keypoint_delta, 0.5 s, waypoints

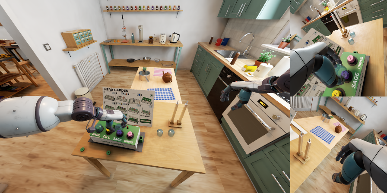R 464 371 381, 0 100 0, -6 0 100, 45, tips 21 25 153, 34 90 155, 9 91 155. L -171 546 339, 0 100 0, -82 0 -57, 40, tips 22 -27 153, 34 -88 155, 9 -88 155. Base. Camera 714, 0 65 76, 100 0 0

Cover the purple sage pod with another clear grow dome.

R500499499500501501500501501t500500500i500501500m500500500 L498514497511499508487499492t501493499i500503500m500504499 B500500500
